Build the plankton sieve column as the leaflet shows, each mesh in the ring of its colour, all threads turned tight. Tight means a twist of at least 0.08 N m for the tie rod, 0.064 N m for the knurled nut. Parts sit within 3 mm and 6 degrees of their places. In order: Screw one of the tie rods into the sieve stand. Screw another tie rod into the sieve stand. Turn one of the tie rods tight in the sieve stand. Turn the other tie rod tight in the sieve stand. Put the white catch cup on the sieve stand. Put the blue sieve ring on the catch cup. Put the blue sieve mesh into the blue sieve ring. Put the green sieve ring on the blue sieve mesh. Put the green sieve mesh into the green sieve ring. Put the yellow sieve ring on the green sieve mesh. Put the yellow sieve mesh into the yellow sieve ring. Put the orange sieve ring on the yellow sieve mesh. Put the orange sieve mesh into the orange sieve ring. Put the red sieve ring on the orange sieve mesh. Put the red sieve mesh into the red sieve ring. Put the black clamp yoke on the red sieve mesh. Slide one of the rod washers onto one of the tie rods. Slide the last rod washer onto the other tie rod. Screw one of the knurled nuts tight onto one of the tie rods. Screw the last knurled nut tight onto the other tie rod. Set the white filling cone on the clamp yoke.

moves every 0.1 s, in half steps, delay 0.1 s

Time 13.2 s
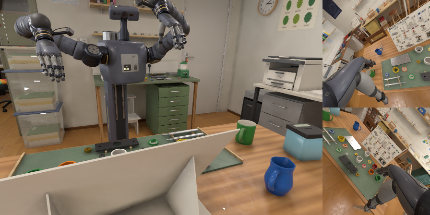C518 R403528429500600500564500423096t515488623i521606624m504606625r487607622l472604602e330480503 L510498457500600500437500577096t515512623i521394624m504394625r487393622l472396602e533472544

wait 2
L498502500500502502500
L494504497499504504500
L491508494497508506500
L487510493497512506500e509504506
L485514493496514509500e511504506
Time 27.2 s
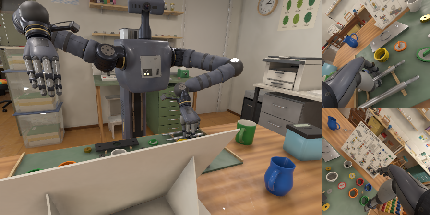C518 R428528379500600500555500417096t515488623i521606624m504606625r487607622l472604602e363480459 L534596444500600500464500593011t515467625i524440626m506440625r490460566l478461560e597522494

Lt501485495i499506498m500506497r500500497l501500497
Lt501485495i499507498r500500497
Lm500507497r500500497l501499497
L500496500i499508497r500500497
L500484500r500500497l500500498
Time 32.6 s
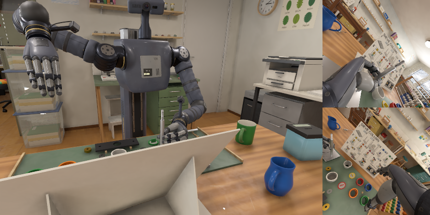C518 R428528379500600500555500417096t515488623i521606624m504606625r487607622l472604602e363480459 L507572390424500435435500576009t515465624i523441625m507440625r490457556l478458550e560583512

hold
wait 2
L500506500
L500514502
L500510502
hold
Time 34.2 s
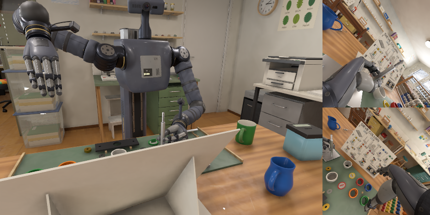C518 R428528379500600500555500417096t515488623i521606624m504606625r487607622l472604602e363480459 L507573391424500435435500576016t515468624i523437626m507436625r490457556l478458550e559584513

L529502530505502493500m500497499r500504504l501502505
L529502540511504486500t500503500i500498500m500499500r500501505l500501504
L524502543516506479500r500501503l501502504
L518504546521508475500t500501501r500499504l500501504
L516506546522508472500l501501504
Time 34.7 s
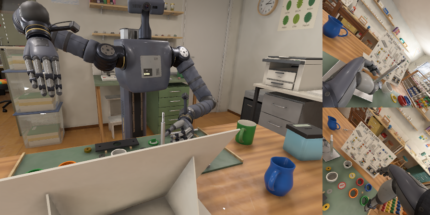C518 R428528379500600500555500417096t515488623i521606624m504606625r487607622l472604602e363480459 L514575402423519439438500579023t515472624i524433625m507434625r490459562l479461556e580573516

L514506545522508472500t500501500r500500503l500500503
L514506545522508472500r500500502
L514506545520508471500
L514504545520510469500r500501501
L514504545520510469500r500501501
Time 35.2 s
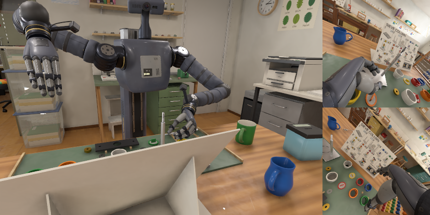C518 R428528379500600500555500417096t515488623i521606624m504606625r487607622l472604602e363480459 L518578416429551452444500583024t515473624i524433625m507434625r490459565l478461559e596554515

L512506545520508471500
L512506545518508471500
L512506545518508469500e519446485
L512508545518508469500
L510508545518508469500
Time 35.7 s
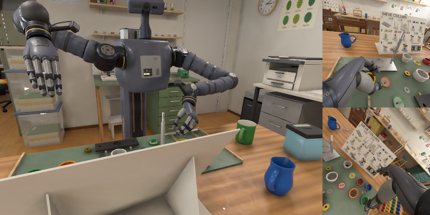C518 R428528379500600500555500417096t515488623i521606624m504606625r487607622l472604602e363480459 L522581429444577467450500587024t515473624i524433625m507434625r490460566l478461559e602540513

L510508545518508469500
L510506545516510468500
L510508545516510468500e500466478
L510510545516508468500e497468473
L510510545516506468500
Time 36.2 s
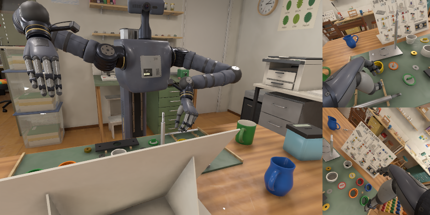C518 R428528379500600500555500417096t515488623i521606624m504606625r487607622l472604602e363480459 L526584442468594485457500590024t515473624i524433625m507434625r490460566l478461559e603532508

L508512544514508468500
L508512542514508468500
L507510538513506472500
L507510530511506476500
L504510521507504483500
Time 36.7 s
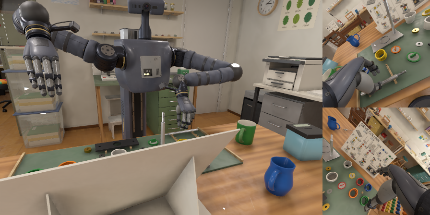C518 R428528379500600500555500417096t515488623i521606624m504606625r487607622l472604602e363480459 L529588454495600498463500593024t515473624i524433625m507434625r490460566l478461559e600529500

L502508513504502491500e491494484
L501510506501502494500
L500508500
L500506500
hold
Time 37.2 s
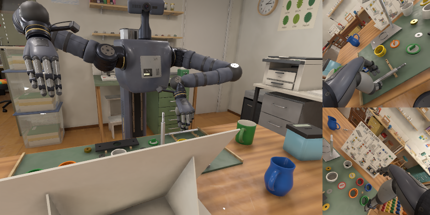C518 R428528379500600500555500417096t515488623i521606624m504606625r487607622l472604602e363480459 L530590456500600500464500593024t515473624i524433625m507434625r490460566l478461559e599529498

hold
hold
L500512500502498500500
L500526500
L500526500
L500520500
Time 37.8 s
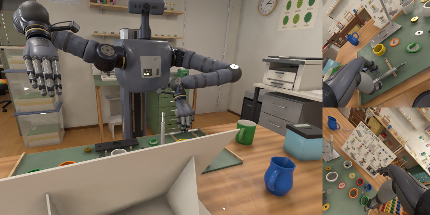C518 R428528379500600500555500417096t515488623i521606624m504606625r487607622l472604602e363480459 L530593456500600501464499593024t515473624i524433625m507434625r490460566l478461559e598532499

L500512500500498500500
hold
hold
hold
L500500500t500496500i500505500m500504500
L500502500
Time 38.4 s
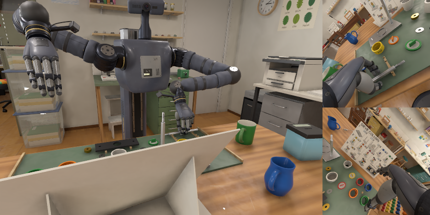C518 R428528379500600500555500417096t515488623i521606624m504606625r487607622l472604602e363480459 L530595456500600501463499593024t515473624i524434625m507434625r490460566l478461559e598533499

Lt500496500i500506500m500504500
Lt500496500i500506500m500504500
Lm500504500
Lt500496500i500501499m500504500
Lt500498500i499503499m499501500
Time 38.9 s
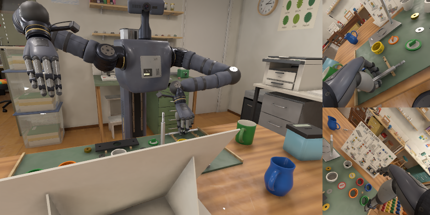C518 R428528379500600500555500417096t515488623i521606624m504606625r487607622l472604602e363480459 L530596455500600501463500593011t515467624i524441626m507440625r490460566l478461559e598533499

Lt501492497i499506498m499503498r500500498l501500499
Lt501487495i499509497m499506496r500500497l501500497
L500498500t501486495m500507497r500500497
L500486500i498509497r500500497l501500497
L500472500498500502500r500500497
